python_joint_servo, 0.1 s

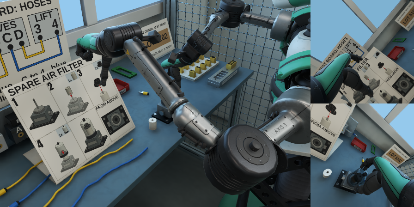R joints 105 12 -91 104 61 -101 109, 471 53 124, 2 1 -100, 93 -36 2, 57, tips 15 11 124, 24 83 126, 7 83 126, -10 40 66, -21 39 60. L joints 93 71 -61 99 90 -53 -7, 599 292 290, 42 -9 -90, -76 52 -40, 96, tips 15 12 123, 24 -105 124, 6 -106 125, -10 -40 67, -22 -39 60. Torso joints 230. Base. Camera 159 839 627, 35 -75 -56, -91 -42 -1
right.servo_j([1.833, 0.217, -1.593, 1.808, 1.058, -1.769, 1.903])
right.gripper.move(0.057)
right.move_thumb(0.015, 0.011, 0.124)
right.move_index(0.024, 0.083, 0.126)
right.move_middle(0.007, 0.083, 0.126)
right.move_ring(-0.010, 0.040, 0.066)
right.move_little(-0.021, 0.039, 0.060)
left.servo_j([1.627, 1.248, -1.064, 1.734, 1.575, -0.926, -0.129])
left.gripper.move(0.096)
left.move_thumb(0.015, 0.012, 0.123)
left.move_index(0.024, -0.105, 0.124)
left.move_middle(0.006, -0.106, 0.125)
left.move_ring(-0.010, -0.040, 0.067)
left.move_little(-0.022, -0.039, 0.060)
torso.move(0.230)
base.move(0.000, 0.000, 0.000)

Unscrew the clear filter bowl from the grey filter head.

right.servo_j([1.836, 0.218, -1.604, 1.810, 1.061, -1.754, 1.881])
right.gripper.move(0.040)
right.move_thumb(0.015, 0.022, 0.124)
right.move_index(0.024, 0.072, 0.126)
right.move_middle(0.007, 0.075, 0.126)
left.servo_j([1.621, 1.249, -1.066, 1.736, 1.575, -0.920, -0.129])
left.move_middle(0.005, -0.106, 0.125)
left.move_ring(-0.010, -0.040, 0.066)
left.move_little(-0.021, -0.039, 0.059)
torso.move(0.232)
